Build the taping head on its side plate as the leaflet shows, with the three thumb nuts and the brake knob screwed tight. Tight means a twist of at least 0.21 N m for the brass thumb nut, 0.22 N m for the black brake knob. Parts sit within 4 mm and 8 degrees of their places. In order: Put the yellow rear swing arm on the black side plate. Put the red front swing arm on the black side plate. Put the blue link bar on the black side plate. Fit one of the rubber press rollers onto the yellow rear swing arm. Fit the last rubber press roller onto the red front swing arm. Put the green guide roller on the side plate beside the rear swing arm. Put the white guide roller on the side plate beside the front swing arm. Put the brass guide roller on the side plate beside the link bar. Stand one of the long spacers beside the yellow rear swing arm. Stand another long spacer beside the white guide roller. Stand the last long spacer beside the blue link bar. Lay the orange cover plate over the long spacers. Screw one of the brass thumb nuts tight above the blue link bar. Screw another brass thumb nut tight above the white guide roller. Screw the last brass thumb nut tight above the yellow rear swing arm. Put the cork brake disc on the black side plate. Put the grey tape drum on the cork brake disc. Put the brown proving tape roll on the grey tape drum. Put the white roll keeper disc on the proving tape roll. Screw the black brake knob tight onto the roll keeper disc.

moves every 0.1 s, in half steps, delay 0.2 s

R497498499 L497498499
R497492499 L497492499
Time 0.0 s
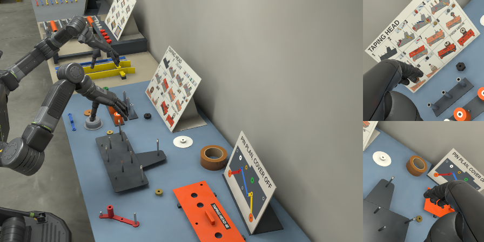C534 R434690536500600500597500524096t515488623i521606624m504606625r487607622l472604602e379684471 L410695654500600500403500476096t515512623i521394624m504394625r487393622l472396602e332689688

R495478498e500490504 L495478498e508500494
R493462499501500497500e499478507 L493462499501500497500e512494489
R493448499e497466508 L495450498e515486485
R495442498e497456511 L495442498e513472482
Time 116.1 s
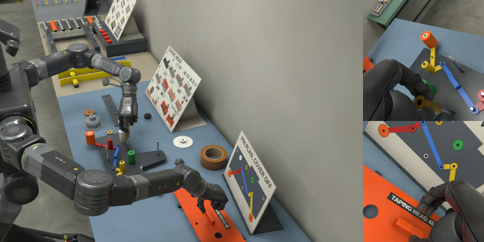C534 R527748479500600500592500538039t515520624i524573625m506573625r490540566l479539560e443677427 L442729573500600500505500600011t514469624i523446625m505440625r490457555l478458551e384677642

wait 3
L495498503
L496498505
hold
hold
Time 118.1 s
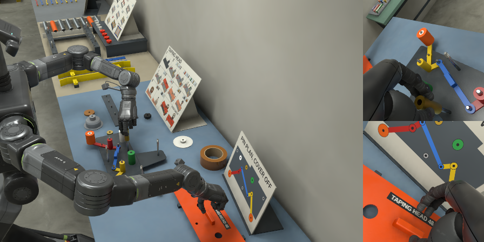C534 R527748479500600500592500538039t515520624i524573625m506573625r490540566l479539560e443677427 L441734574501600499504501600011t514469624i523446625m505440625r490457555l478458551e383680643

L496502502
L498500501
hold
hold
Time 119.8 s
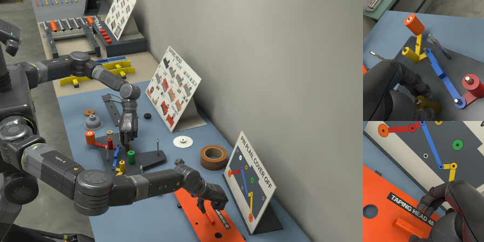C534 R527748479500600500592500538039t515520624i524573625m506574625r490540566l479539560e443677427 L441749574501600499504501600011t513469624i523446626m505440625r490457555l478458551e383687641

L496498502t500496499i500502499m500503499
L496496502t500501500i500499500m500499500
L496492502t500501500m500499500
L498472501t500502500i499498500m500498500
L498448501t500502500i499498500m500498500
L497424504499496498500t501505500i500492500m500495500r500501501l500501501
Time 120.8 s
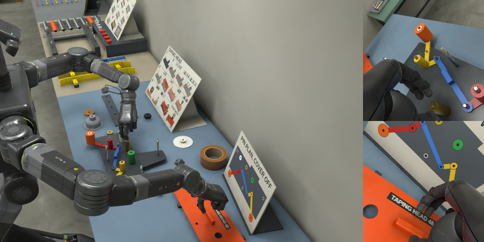C534 R527748479500600500592500538039t515520624i524573625m506573625r490540566l479539560e443677427 L441736575501600499501501600027t514476625i523436626m505432626r490458556l478459551e381681643

L493488639500450500500r500501505e409492545
L492498644501448502500r500501505l500501504e416490537
L493498641501448502500r500500502e423490529
L492498637501450502500r500500501e426496523
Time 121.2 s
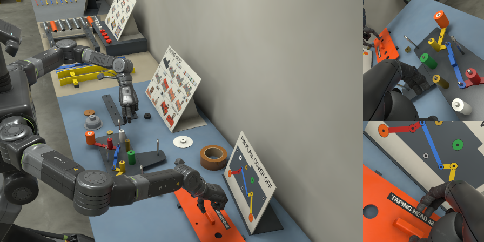C534 R527748479500600500592500538039t515520624i524573625m506573625r490540566l479539560e443677427 L440728596501600499472501596042t515482624i523425626m506425626r490459563l479461558e366677652

L493496634500452500500e434496516
L492502628500454500500e447498512
L493502616500458500500
L495512602501462502500
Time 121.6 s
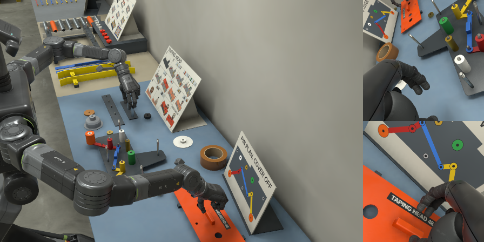C534 R527748479500600500592500538039t515520624i524573625m506573625r490540566l479539560e443677427 L439728624501600500440501580042t515482624i523425626m506425626r490460566l478461560e351676657

L495520586503466501500
L496534561503474501500
L496542540502480499500
L499540519
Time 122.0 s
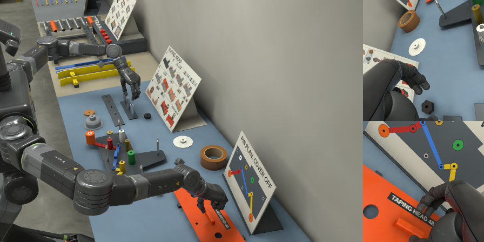C534 R527748479500600500592500538039t515520624i524573625m506573625r490540566l479539560e443677427 L438730645500600500421500562042t515482624i523425626m506425626r490460566l478461560e344676659

L497532508500494500500
L498516501
hold
hold
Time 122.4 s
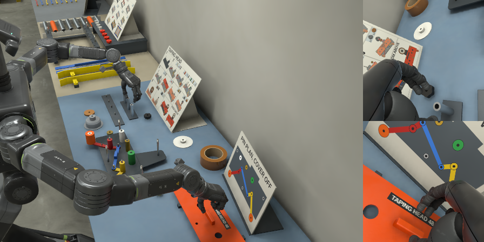C534 R527748479500600500592500538039t515520624i524573625m506573625r490540566l479539560e443677427 L438738650500600500416500554042t515482624i523425626m506425626r490460566l478461560e343679659

hold
hold
L499498498
hold
L501498497
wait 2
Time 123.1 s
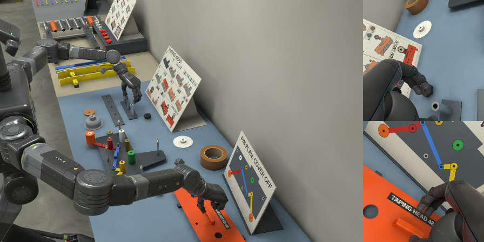C534 R527748479500600500592500538039t515520624i524573625m506573625r490540566l479539560e443677427 L438739650500600500416500554042t515482624i523425626m506425626r490460566l478461560e343679659

hold
L496518500t500494500i500507500m500507500
L496538500t500488500i500513500m500512500
L496546500t500488500i500514500m500513500e504510498
L498540501t500488500i500508499m500512499
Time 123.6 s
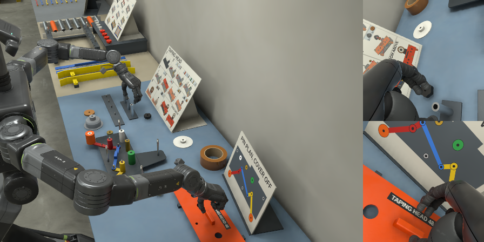C534 R527748479500600500592500538039t515520624i524573625m506573625r490540566l479539560e443677427 L439739650500600500416500554042t515482624i523425626m506425626r490460566l478461560e344680659

L498530501t500496500i500507499m500506499
L497522499t500496500m500504500
L497510499t501498499i500501500m500501500
Lt501490497i499502499m500504498r500500498l501499498
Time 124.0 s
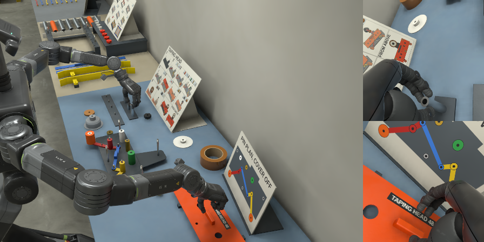C534 R527748479500600500592500538039t515520624i524573625m506573625r490540566l479539560e443677427 L438749650500600500416500554011t515467625i524440625m506441625r490460566l478461560e345682658

Lt502485495i499505498m499507497r500500497
L498498501t501485494i499507497m499507496l501500497
Lt501485495i499508497m499508496r500500497l500500497
Lm500508496r500500497
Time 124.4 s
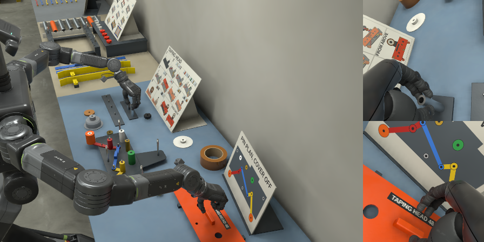C534 R527748479500600500592500538039t515520624i524573625m506574625r490540566l479539560e443677427 L438750650500600500416500554007t515464624i523442625m506442625r490460564l479460558e345683658

Lr500500497l500500498
Lr500500497l501499498
hold
Lt500486495r500499497l500499498
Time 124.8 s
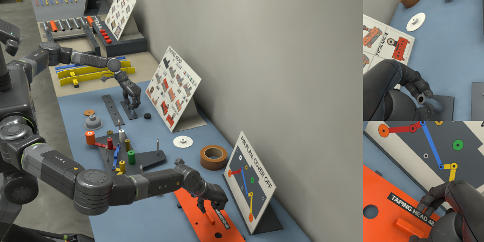C534 R527748479500600500592500538039t515520624i524573625m506574625r490540566l479539560e443677427 L438750650500600500416500554006t516463624i524442625m506443625r490460561l479460555e345683658

hold
hold
Lr499499499l500499498
hold
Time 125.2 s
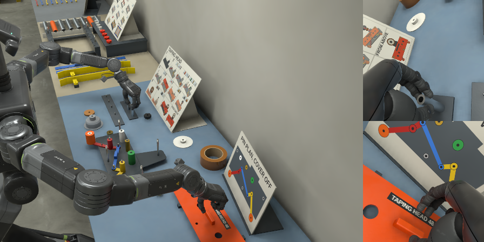C534 R527748479500600500592500538039t515520624i524573625m506573625r490540566l479539560e443677427 L438750650500600500416500554006t516464624i524442625m506443625r490459558l479459553e345683658

hold
Lr500502501
hold
hold
Lr500502501
hold
Lr500502501
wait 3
L497478499
L497458499
L500430500
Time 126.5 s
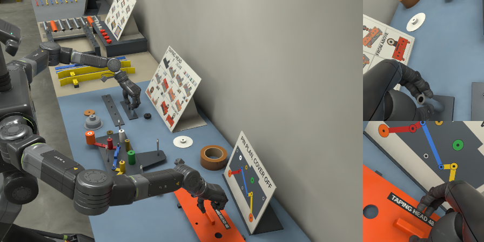C534 R527748479500600500592500538039t515520624i524573625m506573625r490540566l479539560e443677427 L438750650500600500416500554006t516464624i524442625m506443625r490463559l478458551e345683658

L499414498500502500500
L502392490500506500500e496462502
L502382474500510500500e503458501
L510398436500514500500e512464498
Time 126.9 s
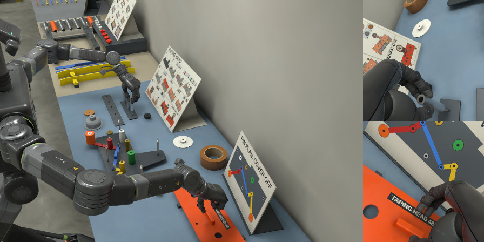C534 R527748479500600500592500538039t515520624i524573625m506573625r490540566l479539560e443677427 L438739650500600500416500554006t516464624i524442625m506443625r490463559l478458551e343679659

L518428396500516500500e529472496
L524462368500516500500
L525486358500516500500
L526494356500518500500
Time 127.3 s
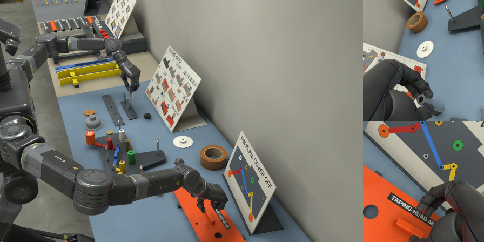C534 R527748479500600500592500538039t515520624i524573625m506574625r490540566l479539560e443677427 L440719639501600500421500561006t516464624i524442625m506443625r490463559l478458551e346672658

L526498351500518500500e570488479
L525498354499516498500e576486474
L526498356497516499500e585486465
L524502355498518501500e592492456
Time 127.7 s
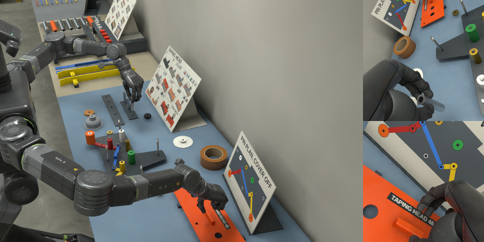C534 R527748479500600500592500538039t515520624i524573625m506573625r490540566l479539560e443677427 L446718610500600501428499570006t516464624i524442625m506443625r490463559l478458551e358670655

L524496356499518498500e591492450
L524498355499516498500e593494440
L524496356499516498500e595488428
L525494358499516498500
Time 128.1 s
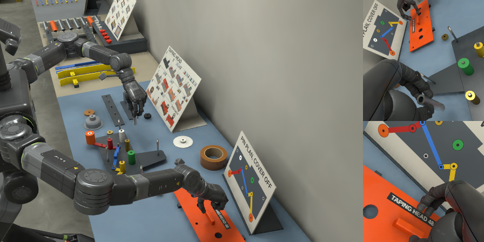C534 R527748479500600500592500538039t515520624i524573625m506573625r490540566l479539560e443677427 L452718581500600500437500578006t516464624i524442625m506443625r490463559l478458551e376667647

L522500365500516500500
L521498376499514498500
L519496389499514498500e563500418
L515498404499512498500e551496424
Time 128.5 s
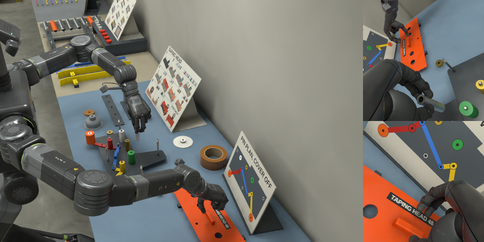C534 R527748479500600500592500538039t515520624i524573625m506573625r490540566l479539560e443677427 L457718553500600501446499584006t516464624i524442625m506443625r490463559l478458551e394666632

L513498417499510498500
L509502435
L507508449
L503512471
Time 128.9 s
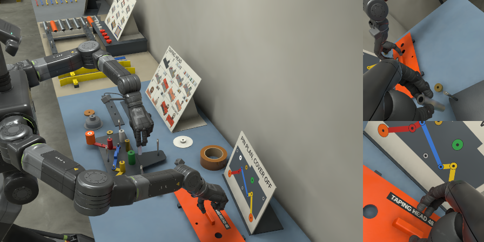C534 R527748479500600500592500538039t515520624i524573625m506573625r490540566l479539560e443676427 L461718532500600500454500589006t516464624i524442625m506443625r490463559l478458551e404666617

L502512486
L497508495
hold
hold
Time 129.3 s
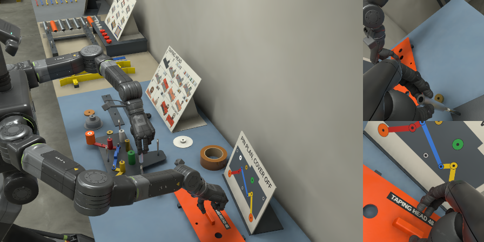C534 R527748479500600500592500538039t515520624i524573625m506573625r490540566l479539560e443676427 L462720525500600500454500589006t516464624i524442625m506443625r490463559l478458551e408667611

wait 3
L497498504
L496498505
hold
hold
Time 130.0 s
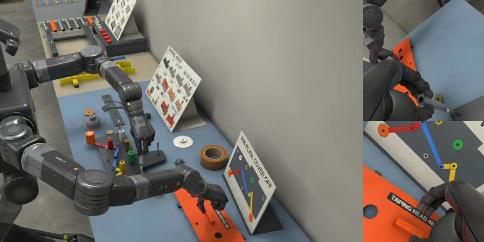C534 R527748479500600500592500538039t515520624i524573625m506573625r490540566l479539560e443676427 L462721524501600500454500589006t516464624i524442625m506443625r490463559l478458551e408668611

hold
hold
L496502502497500499500
L497506504496500497500
L496510505495500496500
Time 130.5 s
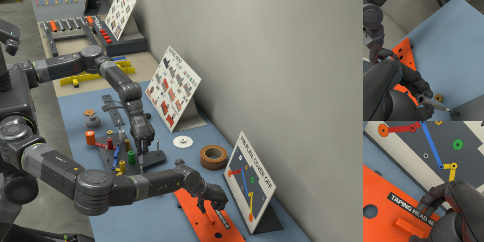C534 R527748479500600500592500538039t515520624i524573625m506573625r490540566l479539560e443676427 L462721525501600500454500589006t516464624i524442625m506443625r490463559l478458551e408668611

L497510504
L496510502
L498510501
L496508500
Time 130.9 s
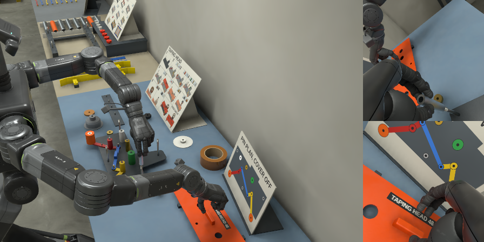C534 R527748479500600500592500538039t515520624i524573625m506573625r490540566l479539560e443676427 L462723525503600498454503589006t516464624i524442625m506443625r490463559l478458551e407669613

L496506502
L496504502
L498506501
L498506501
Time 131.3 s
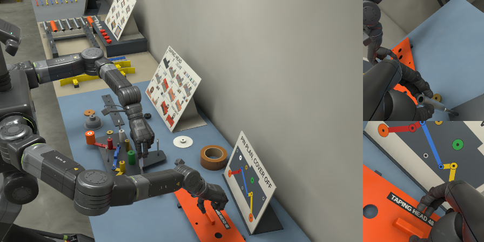C534 R527748479500600500592500538039t515520624i524573625m506573625r490540566l479539560e443676427 L462725525503600498454503589006t516464624i524442625m506443625r490463559l478458551e407671613

L496504502
hold
hold
hold
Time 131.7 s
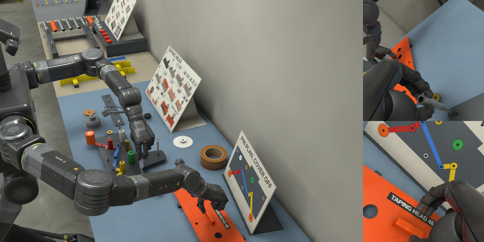C534 R527748479500600500592500538039t515520624i524573625m506573625r490540566l479539560e443676427 L462726525503600498454503589006t516464624i524442625m506443625r490463559l478458551e407672612

Re498512496 L498524501
L498552501
L496576500
L498574501
L496562502
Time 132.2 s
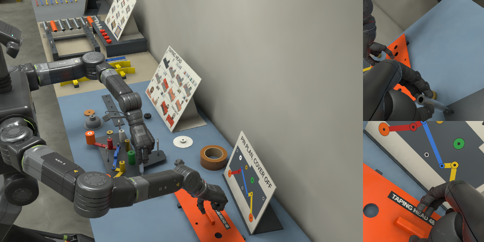C534 R527748479500600500592500538039t515520624i524573625m506573625r490540566l479539560e443678426 L462733525502600498454503589006t516464624i524442625m506443625r490463559l478458551e407675612

L496540502
L497520499
L497512499
L498504501e501498497
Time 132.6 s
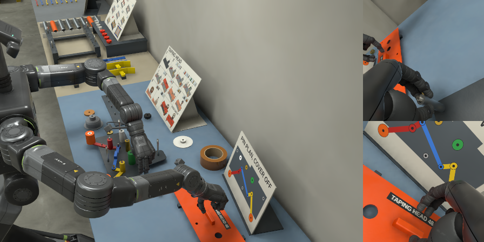C534 R527748479500600500592500538039t515520624i524573625m506573625r490540566l479539560e443678426 L462745525502600498454503589006t516463624i524442625m506443625r490463559l478458551e407683612

Le503494496
hold
hold
hold
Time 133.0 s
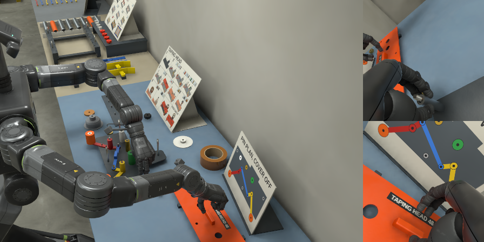C534 R527748479500600500592500538039t515520624i524573625m506573625r490540566l479539560e443678426 L462746525503600498454503589006t516464624i524442625m506443625r490463559l478458551e407683611

Lt500493498i499504499m500504498r500500501
L496496502t500499500i500501500m500501500r500500501
Lt500501500i500499500m500499500r500500499
L496492502t500501500i500498500m500498500r500500499
L498470501t500502500i500498500m500498500
L496444502t500503500i500497500m500498500
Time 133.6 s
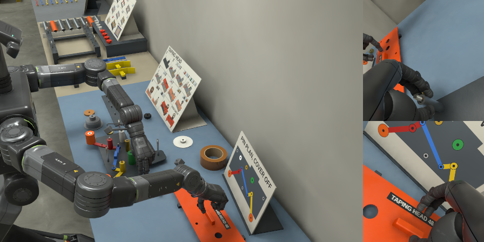C534 R527748479500600500592500538039t515520624i524573625m506574625r490540566l479539560e443678426 L462746525503600498454503589009t516465624i524441625m506441625r490463559l478458551e407683611

L495420512500494500500t500509500i500491500m500491500r500500502l500501503
L490414532500486500500t500514500i500486500m500486500r500499505
L482434575500476500500m500487500r500499504l500502506e466444560
L471464614500468500500t500508500l500501504e444458588
